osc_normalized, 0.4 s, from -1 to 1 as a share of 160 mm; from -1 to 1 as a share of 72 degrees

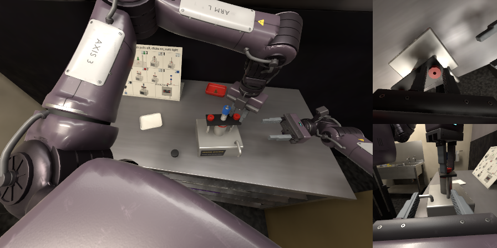R 529 -74 181, -55 83 -3, 83 55 0, 64. L 499 49 214, 0 0 -100, -16 -99 0, 32. Base. Camera 119 38 608, 50 32 -81, 53 -85 0

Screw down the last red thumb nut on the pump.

[0.000, 0.000, 0.000, 0.000, 0.000, 0.000, -0.17, 0.000, 0.000, -0.002, -0.001, -0.001, 0.140, 0.67, 0.000, 0.000, 0.000]
